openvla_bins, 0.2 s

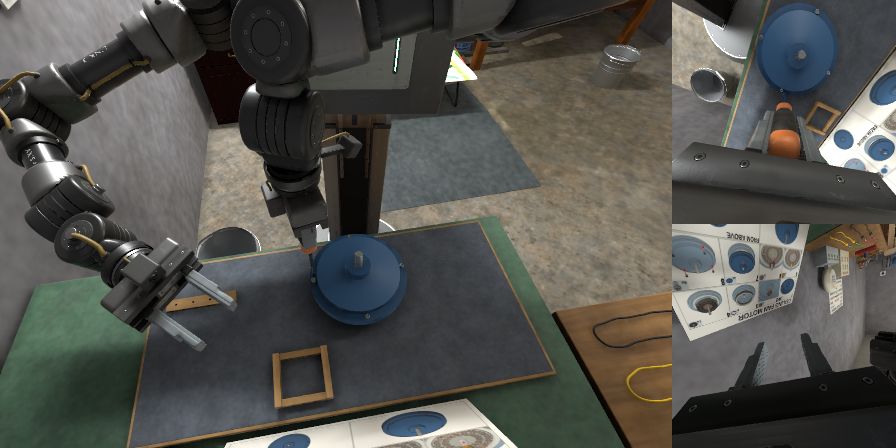R -154 119 411, 86 44 -27, 51 -71 48, 46. L -47 13 524, 4 58 81, 35 75 -55, 29. Base. Camera 672, -4 -58 -81

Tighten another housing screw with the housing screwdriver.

128 128 128 128 128 128 108 125 127 132 127 111 104 0 128 128 128
